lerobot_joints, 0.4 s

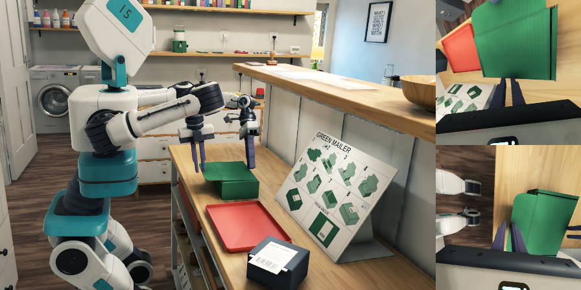R joints 111 10 -103 108 100 -76 6, 374 19 887, 13 0 -99, 99 -2 13, 14. L joints 95 20 -97 63 -61 70 37, 578 17 889, -1 -47 -88, 2 88 -47, 14. Torso joints 280. Base. Camera 131 -1316 1400, 22 93 -29, 98 -22 3
{"right_j1.pos": 110.9, "right_j2.pos": 9.6, "right_j3.pos": -102.6, "right_j4.pos": 107.6, "right_j5.pos": 100.0, "right_j6.pos": -76.4, "right_j7.pos": 6.2, "right_grip.pos": 11, "left_j1.pos": 94.8, "left_j2.pos": 19.6, "left_j3.pos": -96.8, "left_j4.pos": 62.6, "left_j5.pos": -61.3, "left_j6.pos": 69.7, "left_j7.pos": 37.0, "left_grip.pos": 11, "t1.pos": 279.9, "forward.pos": 0.0, "left.pos": 0.0, "turn_left.pos": 0.0}

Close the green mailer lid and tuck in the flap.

{"right_j1.pos": 108.8, "right_j2.pos": 8.8, "right_j3.pos": -106.1, "right_j4.pos": 107.8, "right_j5.pos": 97.0, "right_j6.pos": -73.1, "right_j7.pos": 7.3, "right_grip.pos": 11, "left_j1.pos": 93.9, "left_j2.pos": 19.3, "left_j3.pos": -97.1, "left_j4.pos": 62.0, "left_j5.pos": -61.6, "left_j6.pos": 69.1, "left_j7.pos": 36.6, "left_grip.pos": 11, "t1.pos": 279.8, "forward.pos": 0.0, "left.pos": 0.0, "turn_left.pos": 0.0}
